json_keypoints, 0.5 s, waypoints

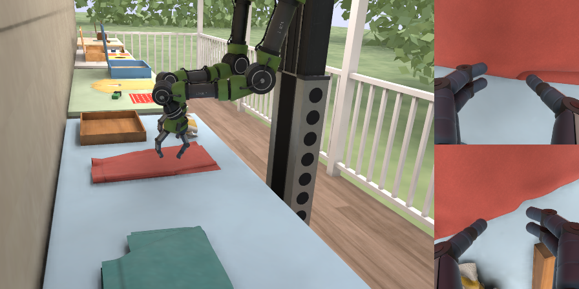R 414 -151 74, 24 0 -97, 97 -2 24, 53, tips 0 -36 145, 12 34 147, -12 34 146. L 470 97 78, 20 0 -98, -98 0 -20, 52, tips 0 35 145, 12 -34 146, -12 -34 146. Base. Camera 764 1399 598, -33 -88 -34, -94 33 4
{"right": {"points": [385.0, -150.4, 189.9, 379.0, -150.2, 64.7, 449.5, -151.7, 82.4], "thumb": [0.0, -35.6, 145.2], "index": [11.5, 34.1, 146.7], "middle": [-11.5, 34.1, 146.4]}, "left": {"points": [446.3, 96.6, 195.8, 435.1, 96.7, 71.0, 505.7, 96.5, 85.5], "thumb": [0.0, 35.3, 145.0], "index": [11.5, -33.7, 146.0], "middle": [-11.5, -33.9, 146.2]}, "base": [0.0, 0.0, 0.000]}

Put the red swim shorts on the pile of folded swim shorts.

{"right": {"points": [451.3, -114.9, 172.1, 423.6, -114.2, 49.7, 496.5, -115.7, 55.0], "thumb": [0.0, -35.9, 145.2], "index": [11.5, 34.4, 146.7], "middle": [-11.5, 34.2, 146.5]}, "left": {"points": [464.7, 93.0, 170.4, 436.3, 93.6, 48.3, 508.7, 92.2, 53.0], "thumb": [0.0, 35.1, 145.0], "index": [11.5, -33.6, 146.1], "middle": [-11.5, -33.8, 146.3]}}
